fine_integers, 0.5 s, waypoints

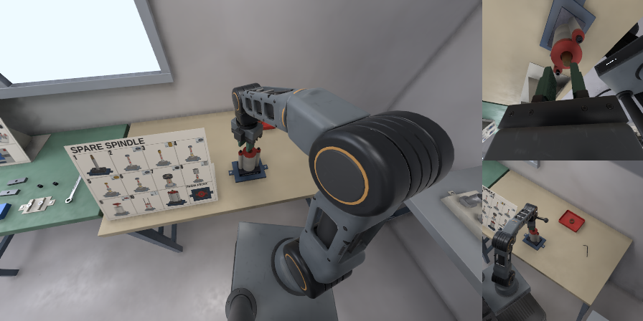R 411 190 184, -1 -1 -100, -58 -81 1, 27. Base. Head 5 54. Camera 13 173 633, 58 5 -81, 9 -100 0
41110,18965,18439,29826,-9567,-53,2686,0,0,0,900,9459

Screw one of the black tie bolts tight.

40588,20815,17888,31135,3696,-13,1686,0,2,-1,893,9455
